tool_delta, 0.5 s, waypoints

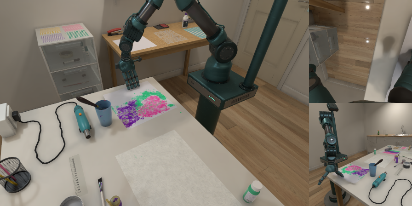R -175 641 1030, -12 98 16, 56 20 -80, 126, tips 0 -103 124, 35 103 128, 12 106 125, -12 103 128, -35 103 128. Camera 667, 1 63 77, 100 -2 0

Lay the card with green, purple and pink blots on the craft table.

R509491432498492509500t500499500i500500500m500499501r500500500l500500501
